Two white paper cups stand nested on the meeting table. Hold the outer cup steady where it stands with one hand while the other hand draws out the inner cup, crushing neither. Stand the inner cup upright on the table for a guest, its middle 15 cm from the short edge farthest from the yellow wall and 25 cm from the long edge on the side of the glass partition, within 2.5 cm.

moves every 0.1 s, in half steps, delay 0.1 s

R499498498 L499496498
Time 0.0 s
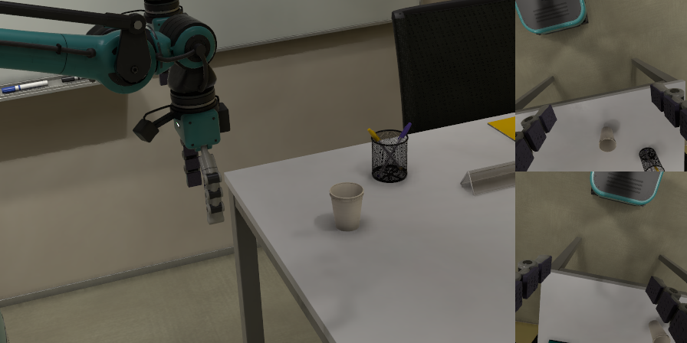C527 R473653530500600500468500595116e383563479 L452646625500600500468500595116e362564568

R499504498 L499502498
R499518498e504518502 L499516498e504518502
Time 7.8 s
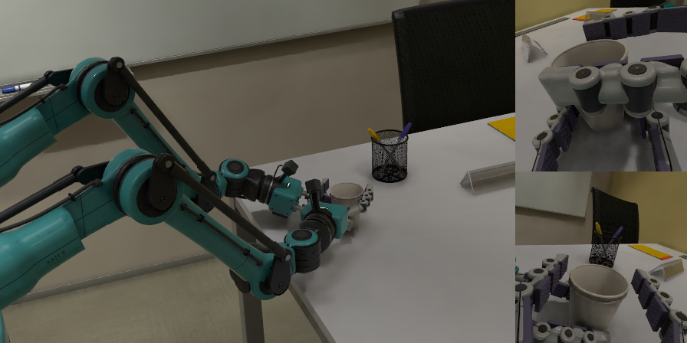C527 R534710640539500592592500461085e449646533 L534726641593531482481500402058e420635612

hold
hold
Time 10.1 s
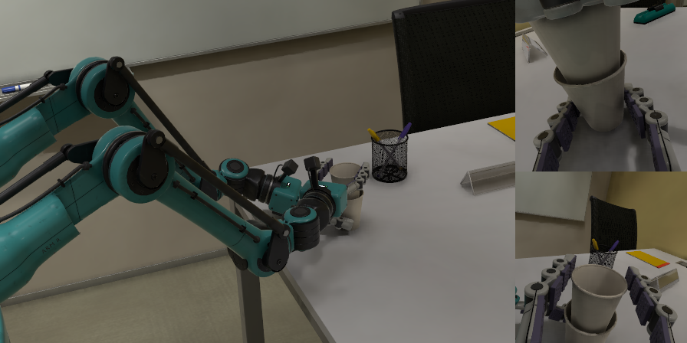C527 R534696640539500592592500461067e447635531 L534726641593531482481500402055e420634612

R505436476
R509452453
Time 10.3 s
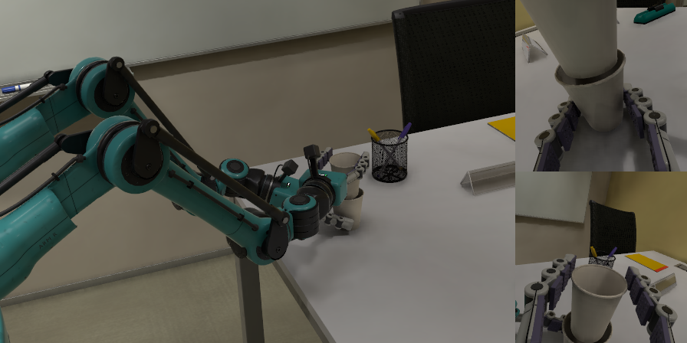C527 R534690640539500592592500461067e446631530 L534726641593531482481500402054e420634612

R518474421
R522498397 L500496497502500499531
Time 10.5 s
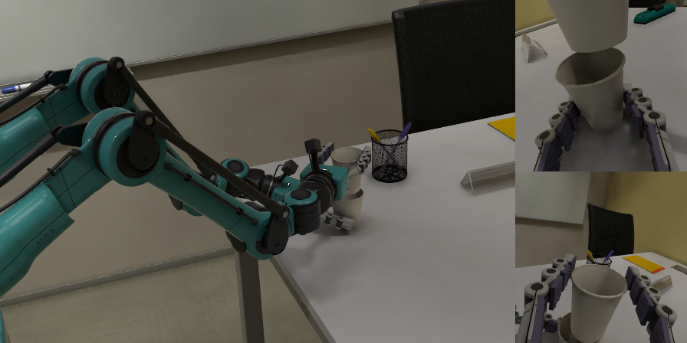C527 R535687636539500592592500461067e445626528 L534726641593531482481500402054e420634612

R528524385
R526546386
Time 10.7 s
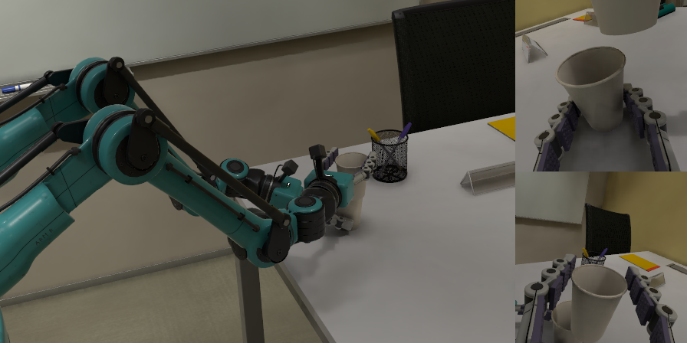C527 R537687627539500592592500461067e447624524 L534726641593531482481500402061e420635612

R526562392
R524572396 L496496498
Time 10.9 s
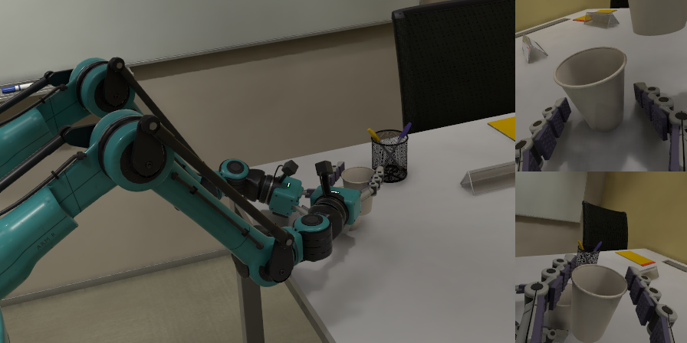C527 R540691617539500592592500461067e450625521 L534726641593531482481500402085e420635612

R524570393 L484492502
R525564388 L468486504
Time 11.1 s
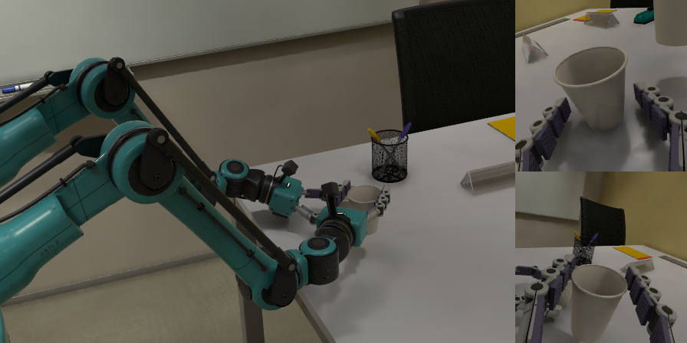C527 R542698609539500592592500461067e453628517 L534726641593531482481500402085e420635612

R527542381 L446478509
R526524376 L427472510
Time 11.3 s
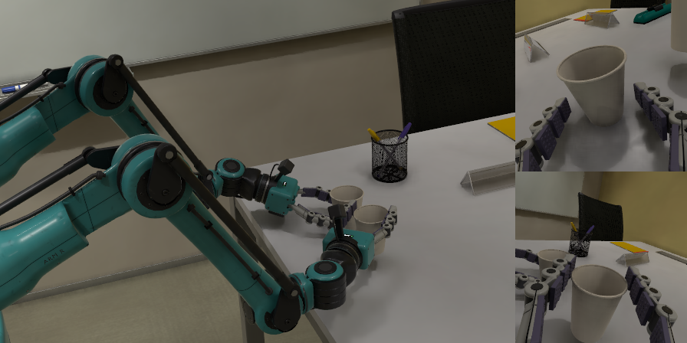C527 R544703599539499592592500461067e457632514 L531725642593531482481500402085e419633613

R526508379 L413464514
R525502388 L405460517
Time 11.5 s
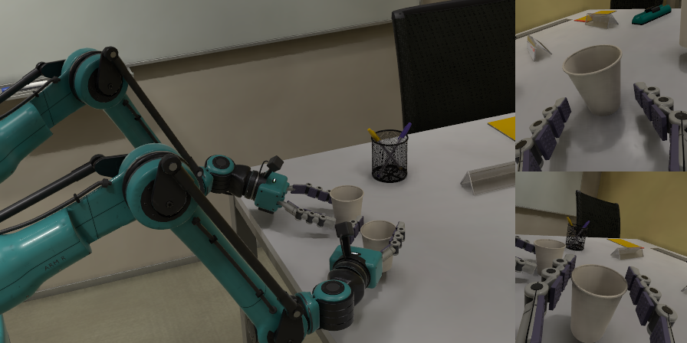C527 R546705589539500592592500461067e459633509 L524723643593531483481501402085e417630614

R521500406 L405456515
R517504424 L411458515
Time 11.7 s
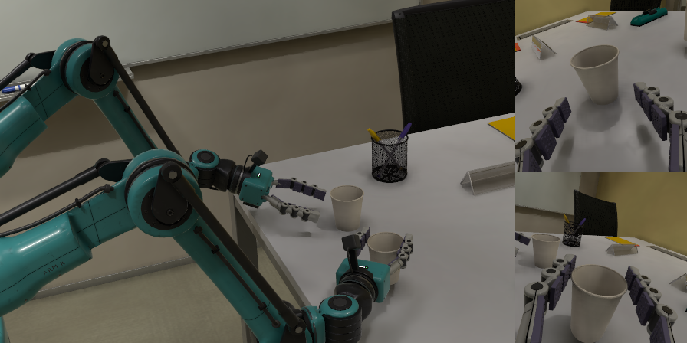C527 R548706579539500592592500461067e461633503 L516720644594531483482501402085e413626616

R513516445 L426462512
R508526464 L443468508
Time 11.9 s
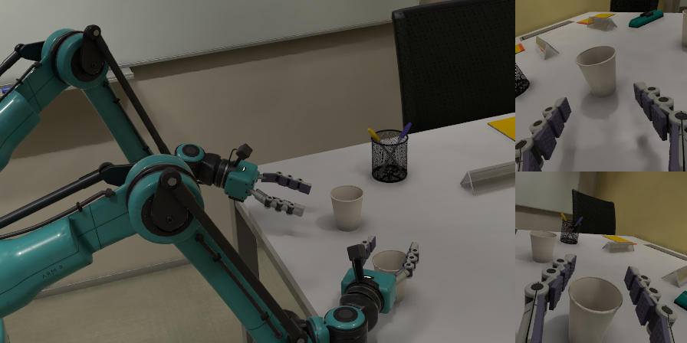C527 R550706573539500592592500461067e463633499 L509716646593531483481501402085e409621617

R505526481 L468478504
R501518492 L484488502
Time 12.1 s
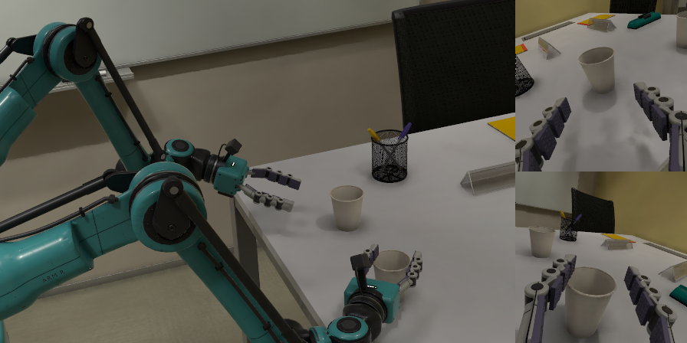C527 R551709570539500592592500461067e464635497 L504714646593531482481500402085e406618617

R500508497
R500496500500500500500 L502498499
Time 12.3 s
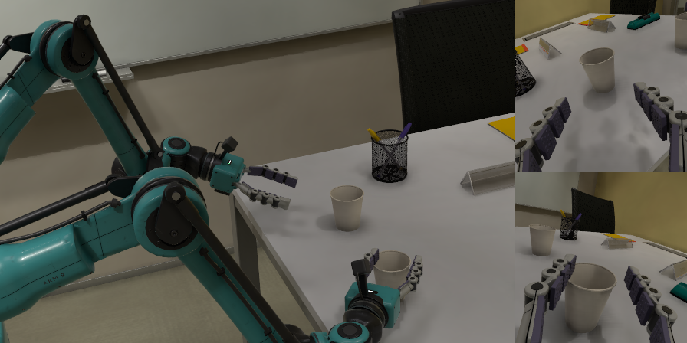C527 R550710570539499592592500461067e464637497 L503713647593531482481500402085e405617618

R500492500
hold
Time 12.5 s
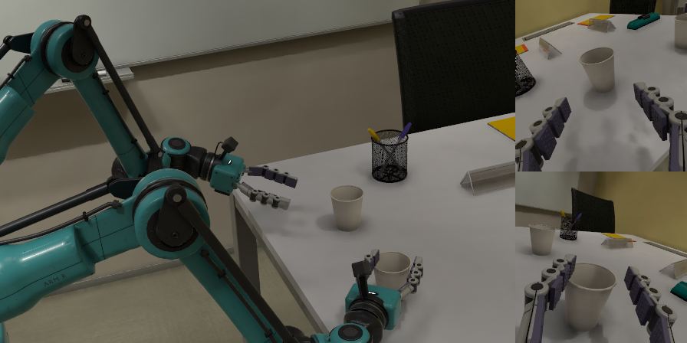C527 R551710570539499592592501461067e465638497 L503713647593531482481500402085e405617618

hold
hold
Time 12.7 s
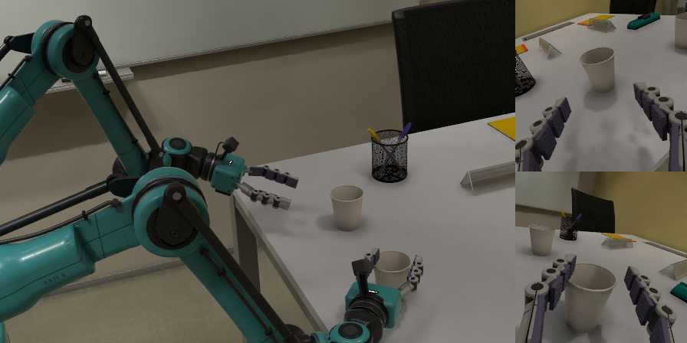C527 R551710570539499592592501461067e464637497 L504713647593531482481500402085e405617618

hold
R499484498500500500525
R497476500
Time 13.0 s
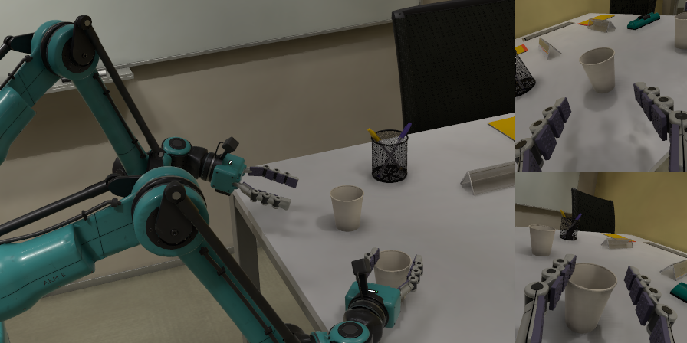C527 R551710570539499592592500461067e464637497 L504713647593531482481500402085e405617618

R496476505496500501500
R495486509490500503500
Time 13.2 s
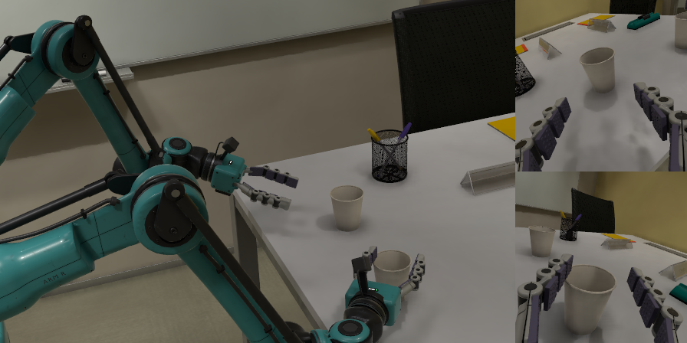C527 R551708570539500592592500461084e464635497 L504714647593531482481500402085e405617618

R494494515485500504500
R492498519484500505500
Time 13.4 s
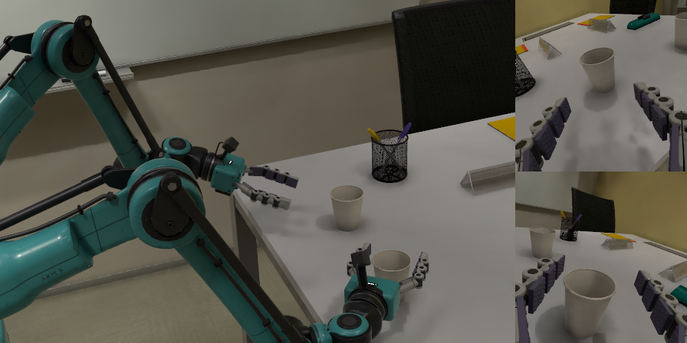C527 R550707571539502592592500461092e463633497 L504713647593531482481500402085e405617618

R492498516486500505500
R494498512490500503500
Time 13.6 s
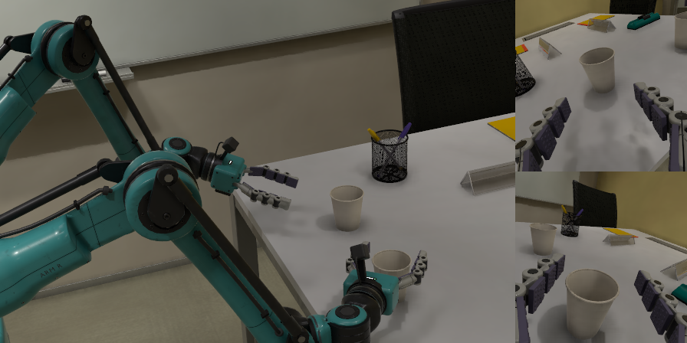C527 R550707572539507592592500461092e462630498 L504713647593531482481500402085e405617618

R496510505494500502500
R498522501
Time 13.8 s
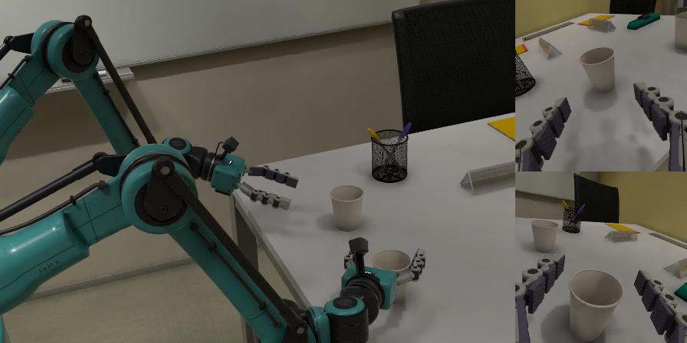C527 R549707574539511592592500461092e461629498 L504713647593531482481500402085e405617618

R499536498
R499540498
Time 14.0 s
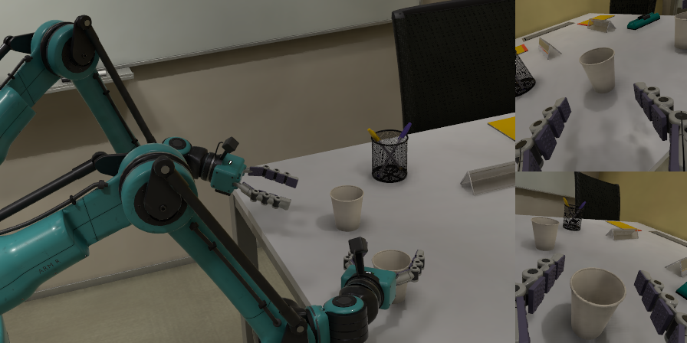C527 R549709574538512592592499461092e461629499 L503713647593531482481500402085e405617618

R499536498
R499526498
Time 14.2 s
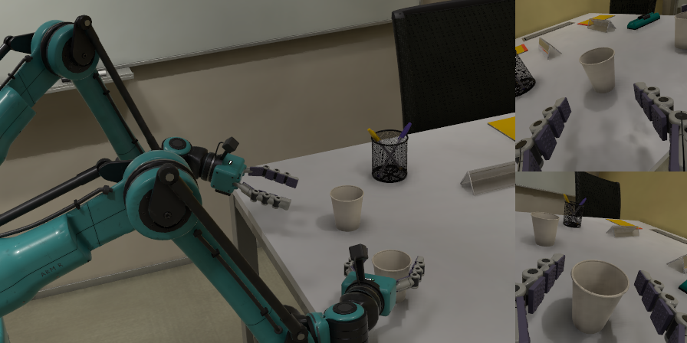C527 R549713574538512592592499461092e462632499 L504714647593531482481500402085e405617618

R499514498
hold
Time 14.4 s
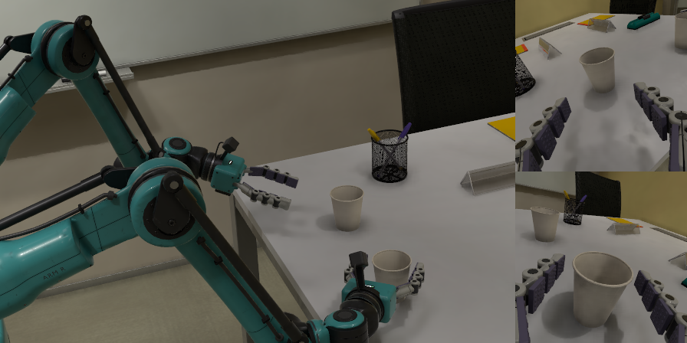C527 R549716574538512592592499461092e463635499 L504714647593531482481500402085e405617618

hold
hold
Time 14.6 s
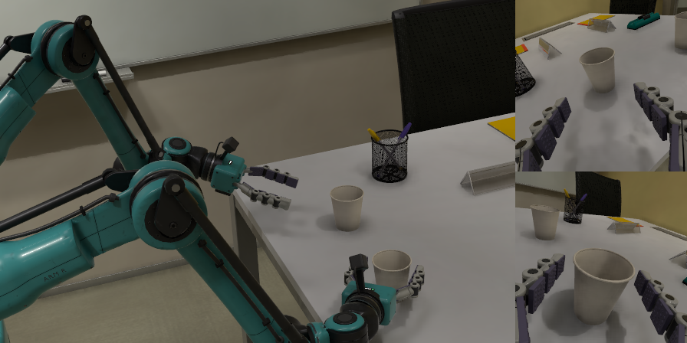C527 R549717574538512592592499461092e463636499 L504713647593531482481500402085e405617618

R499496498500500500470
hold
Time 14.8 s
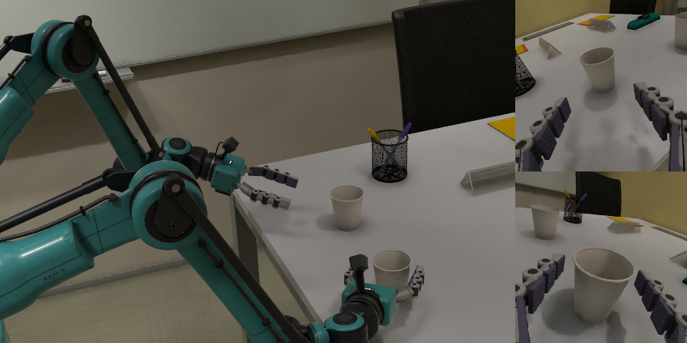C527 R549717574538512592592499461092e463636499 L504713647593531482481500402085e405617618

hold
hold
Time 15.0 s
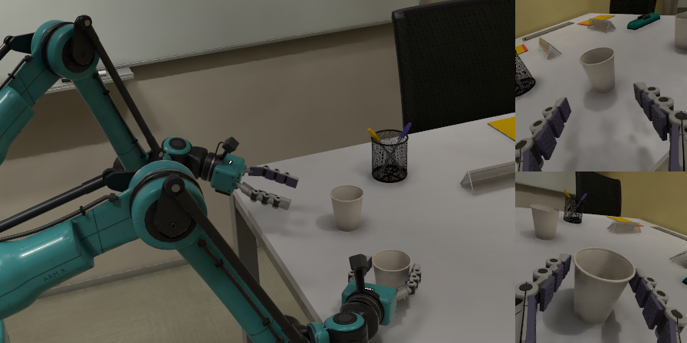C527 R549717574538512592592499461068e463636499 L504713647593531482481500402085e405617618

hold
hold
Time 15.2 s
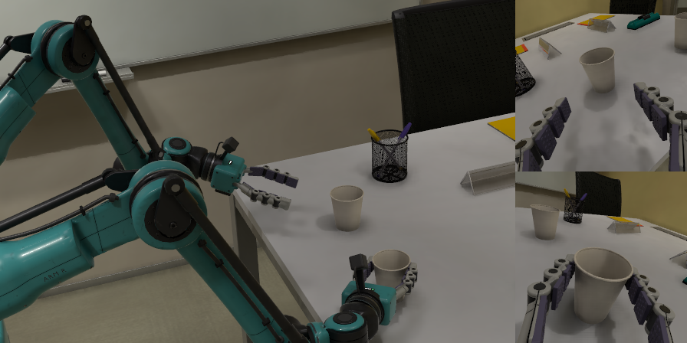C527 R549717574538512592592499461064e463636499 L504713647593531482481500402085e405617618

R499496498500500500497
hold
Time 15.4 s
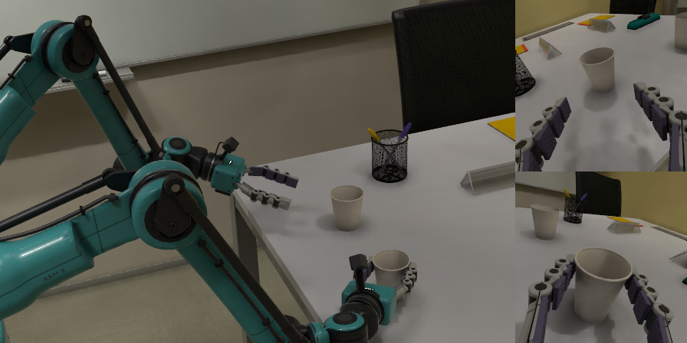C527 R549717574538512592592499461063e463636499 L504713647593531482481500402085e405617618

R499496498500500500496
R499490498500500500490
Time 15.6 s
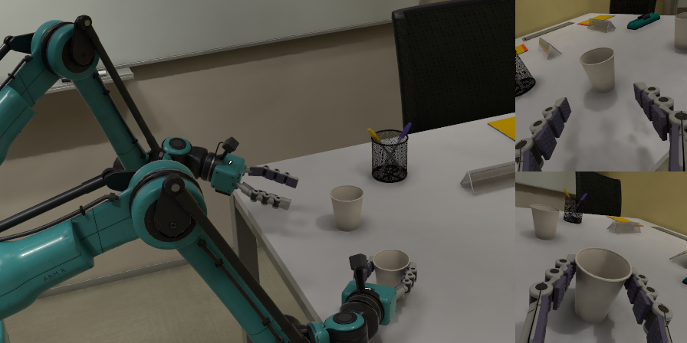C527 R549717574538512592592499461061e463636499 L504713647593531482481500402085e405617618

R499484496500500500505
R502480486
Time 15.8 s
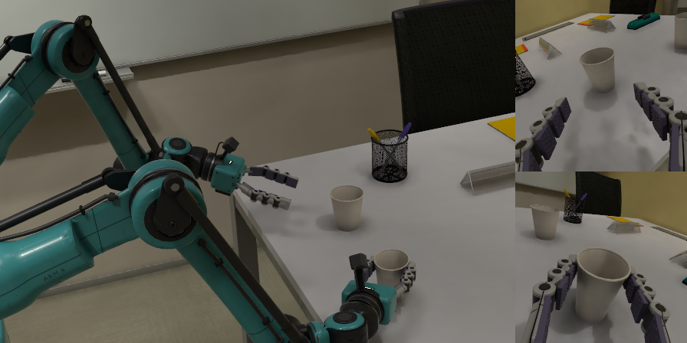C527 R549716574538512592592499461057e463635499 L504713647593531482481500402085e405617618

R505480474500500500506
R505486471
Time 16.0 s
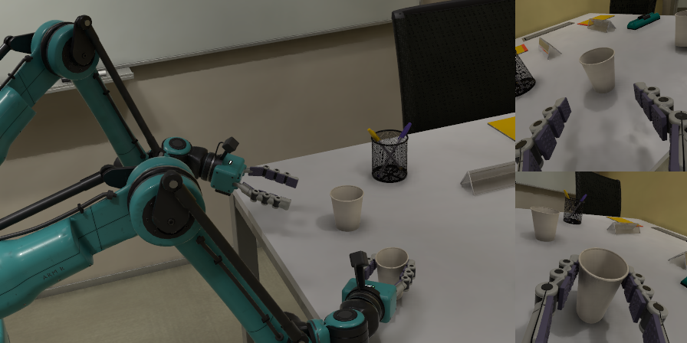C527 R549715573538512591592499461059e463634499 L504713647593531482481500402085e405617618

R505492474
R501502484
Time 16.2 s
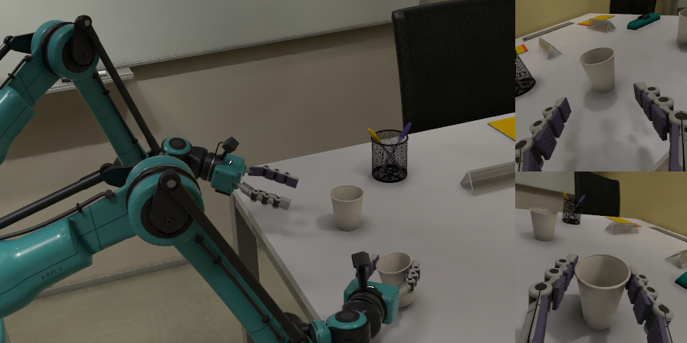C527 R550714570538513591592499461063e463633497 L504713647593531482481500402085e405617618

R501504492
hold
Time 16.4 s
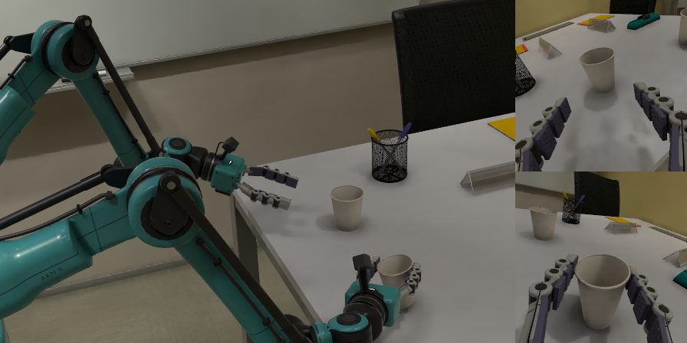C527 R550714569538512592592499461062e463633497 L504713647593531482481500402085e405617618

hold
hold
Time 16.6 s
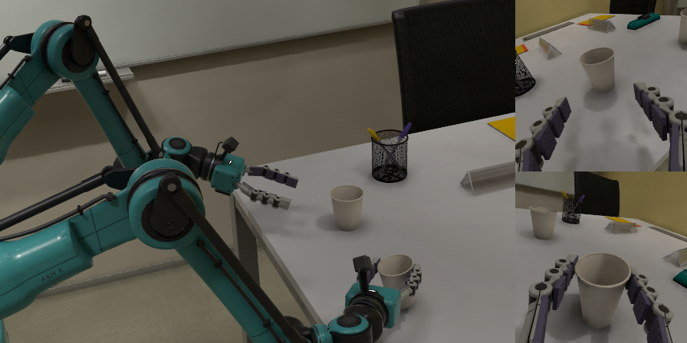C527 R550714569538512592592499461062e463634496 L503713647593531482481500402085e405617618

R497498500
R499496498501500502500
R497496500503500508500
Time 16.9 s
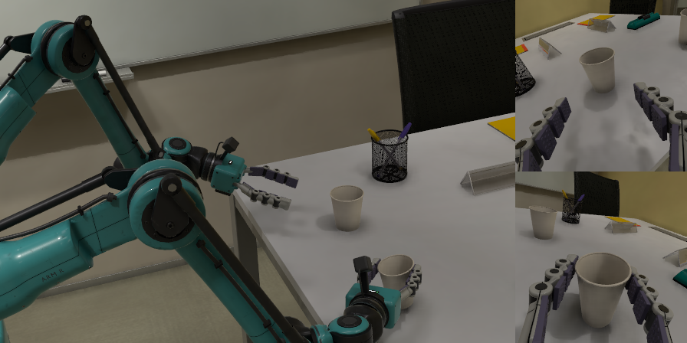C527 R551715569538512591592499461062e463634496 L504713647593531482481500402085e405617618

R497496500505500514500
R494496499506500518500
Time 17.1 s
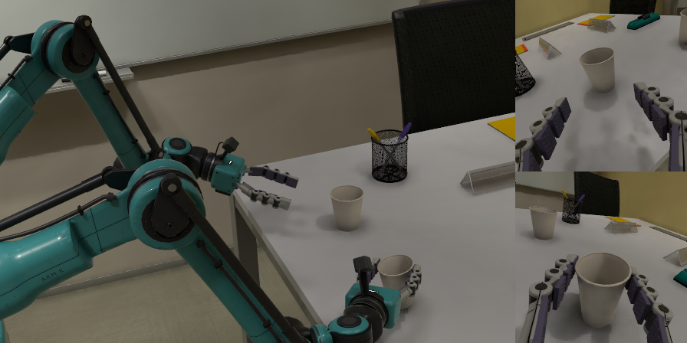C527 R550715569538512592592501461062e463634496 L504713647593531482481500402085e405617618

R494496499506500518500
R497500500504500515500
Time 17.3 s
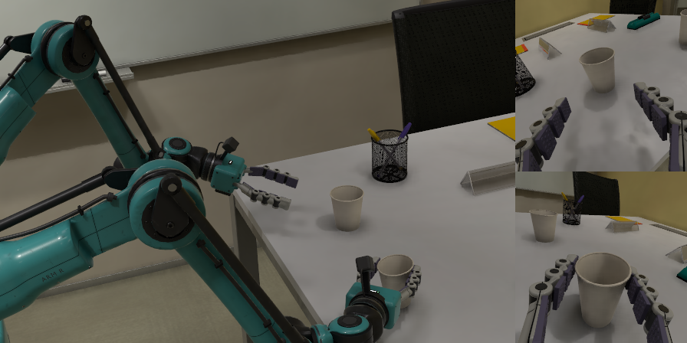C527 R550715569538513592592506461062e463634496 L504713647593531482481500402085e405617618

R497502500503500510500
R499502498
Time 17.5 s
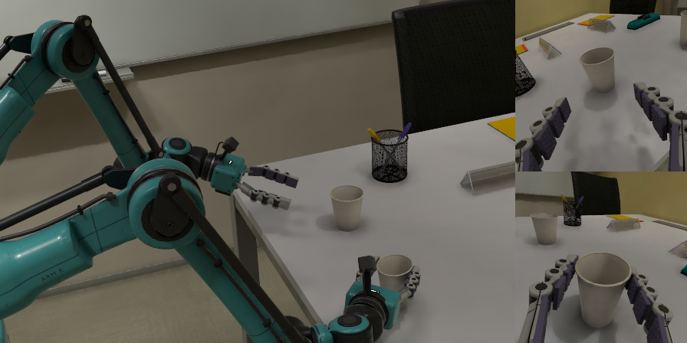C527 R550715569537513592592511461062e463634496 L504713647593531482481500402085e405617618

R499502498
hold
